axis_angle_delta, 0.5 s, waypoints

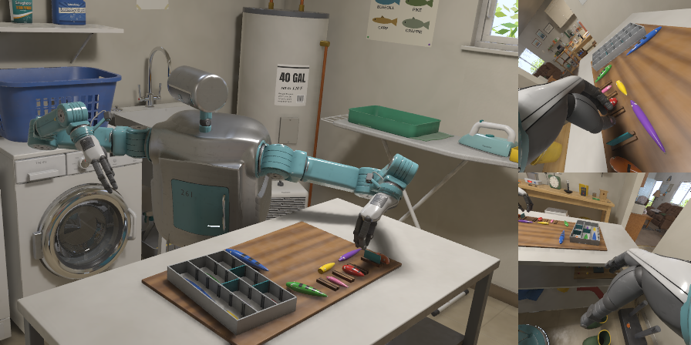R 438 -171 151, -24 41 -88, 87 50 0, 96, tips 15 -12 123, 21 106 124, 4 106 125. L 407 544 76, 5 -8 -100, -92 39 -8, 12, tips 15 -33 124, 24 -60 125, 6 -61 125. Base. Camera 1762 556 674, -93 -21 -31, -25 97 7

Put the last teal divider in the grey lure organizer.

right position: 0.0 0.0 0.0
left position: -2.5 2.6 -0.1; rotation: -0.22 0.18 -0.96 7.3; gripper: 1.2; thumb: 0.0 0.0 0.0; index: 0.0 0.0 0.0; middle: 0.0 0.0 0.0
base: 0.0 0.0 0.0
